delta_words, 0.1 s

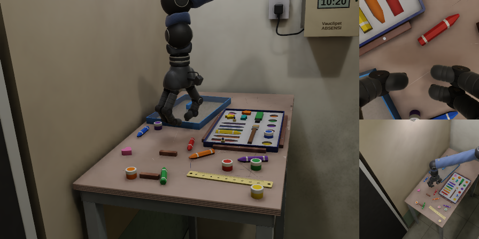R -13 380 1093, -2 100 1, -75 -1 -66, 28, tips 0 -26 159, 15 24 160, -15 24 160. Base. Camera 437, -2 32 95, 100 5 0

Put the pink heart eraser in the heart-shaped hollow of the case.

R left 52 down 1 near 33 ccw 17t500500500i500500500m500500500 B500500500
